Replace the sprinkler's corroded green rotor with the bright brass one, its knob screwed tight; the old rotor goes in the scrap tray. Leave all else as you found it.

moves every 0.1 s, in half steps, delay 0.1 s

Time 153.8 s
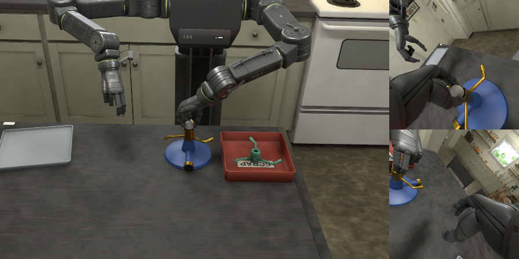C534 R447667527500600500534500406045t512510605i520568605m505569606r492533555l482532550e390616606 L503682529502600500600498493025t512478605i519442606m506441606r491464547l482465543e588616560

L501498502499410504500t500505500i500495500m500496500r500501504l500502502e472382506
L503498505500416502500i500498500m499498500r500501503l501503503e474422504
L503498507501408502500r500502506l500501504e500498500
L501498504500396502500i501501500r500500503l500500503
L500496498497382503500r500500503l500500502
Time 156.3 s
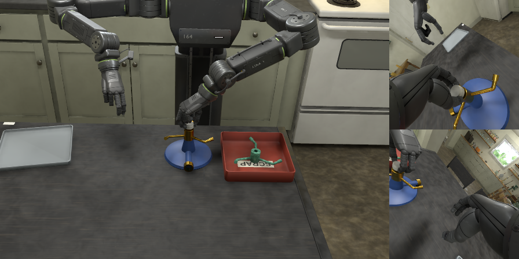C534 R447667527500600500534500406045t512510605i520568605m505569606r492533555l482532550e390615606 L503682528502600500600498505020t513477604i520444606m505445605r492466548l482466543e588620560

L501498504501606504500t500489497i499507498m500505498e431544488
L501496504499556504500t500495499i500503499m500502499
L501496504498496501500t501500500i500499500m500499500r500501501l500501501
L503498505498434500500t500501500
L503498503499394498500t500501500i500498500m500498500e555438509
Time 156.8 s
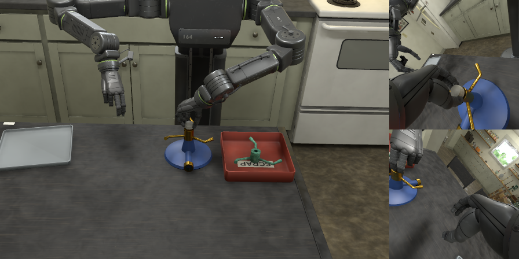C534 R447668527500600500534500406045t512510605i520568605m505569606r492533555l482532550e390616606 L503682529501600500594499467023t512479605i520443605m505443605r492466548l482466543e584624559

L501498502500384500500t501501500i500497500m500498500
L500496502500394502500t501503500i500495500m500496500e499382504
L501498504499408504500t500504500i500495500m500495500r500500502l501501503e476386505
L503498507500412502500t500504500i500498500m500497500r500500505l500501503e481430504
L502500509501406502500e502504500
